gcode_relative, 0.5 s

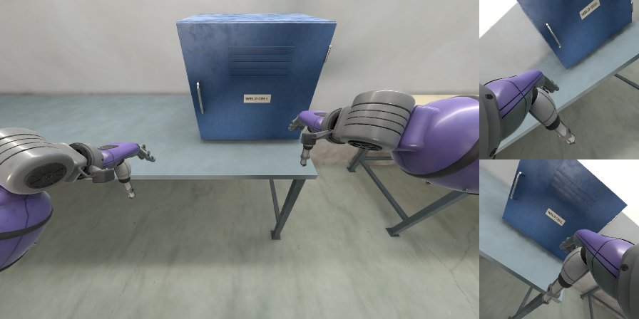R 520 -165 1022, 26 2 -97, 96 7 26, 96, tips 15 -12 123, 21 106 124, 4 106 126, -13 106 122. L 450 265 972, 12 -1 -99, -99 5 -12, 96, tips 15 13 123, 21 -102 125, 4 -107 125, -13 -107 122. Base. Head 0 45. Camera 171 0 1306, 71 0 -71, 0 -100 0

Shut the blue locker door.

M2
